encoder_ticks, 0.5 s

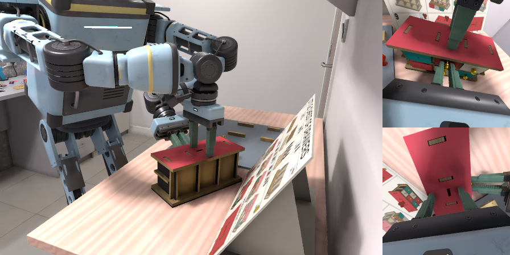R joints 99 4 -82 64 -105 91 159, 559 6 117, 0 0 -100, -99 17 0, 57. L joints 101 17 -119 115 7 -82 -67, 491 19 77, 83 -15 -54, -17 -98 0, 13. Torso joints 445. Base. Camera 1037 -539 426, -65 68 -33, 72 70 3
3172,2089,1119,2775,851,3080,3855,57,3196,2240,696,3352,2133,1115,1284,13,445,0,0,2048

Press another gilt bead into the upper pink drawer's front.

3170,2087,1118,2764,850,3076,3847,57,3197,2238,698,3344,2135,1121,1281,27,445,0,0,2048
